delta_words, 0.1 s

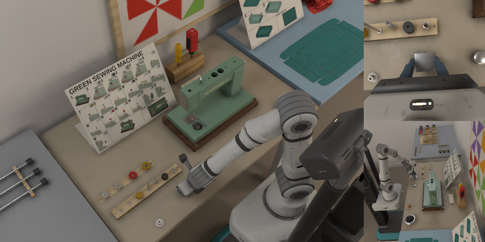R 22 1273 662, -24 93 28, 75 -1 66, 51. Base. Camera 2079, 0 79 61, 100 0 0

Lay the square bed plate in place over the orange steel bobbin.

R up 15 away 2 close 10
